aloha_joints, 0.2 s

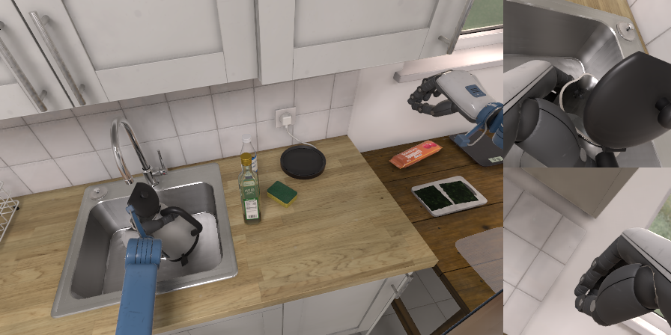R joints -46 64 32 130 -16 -34 86, 635 -557 307, 73 -10 -68, 66 -14 73, 0, tips 21 58 176, 30 74 178, 6 72 177, -18 74 173, -39 77 155. L joints 16 26 -23 90 9 -51 124, 859 264 7, 65 -59 -48, -38 -80 46, 119, tips 15 1 178, 29 -136 179, 6 -142 178, -18 -142 172, -40 -137 151. Torso joints 545. Camera 178 194 805, 66 -28 -70, -46 -89 -7
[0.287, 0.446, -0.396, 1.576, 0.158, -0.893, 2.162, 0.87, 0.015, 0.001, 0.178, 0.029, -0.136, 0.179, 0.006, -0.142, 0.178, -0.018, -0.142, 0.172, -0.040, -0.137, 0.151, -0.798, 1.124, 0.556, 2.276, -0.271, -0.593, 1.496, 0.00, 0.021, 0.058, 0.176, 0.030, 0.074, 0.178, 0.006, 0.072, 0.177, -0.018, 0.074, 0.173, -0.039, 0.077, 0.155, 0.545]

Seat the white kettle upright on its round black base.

[0.309, 0.469, -0.386, 1.565, 0.323, -0.929, 2.130, 0.76, 0.022, -0.035, 0.180, 0.029, -0.118, 0.181, 0.006, -0.129, 0.179, -0.017, -0.133, 0.173, -0.039, -0.138, 0.151, -0.800, 1.122, 0.557, 2.277, -0.271, -0.592, 1.496, 0.00, 0.021, 0.059, 0.175, 0.029, 0.071, 0.177, 0.006, 0.072, 0.177, -0.018, 0.075, 0.173, -0.039, 0.078, 0.155, 0.545]
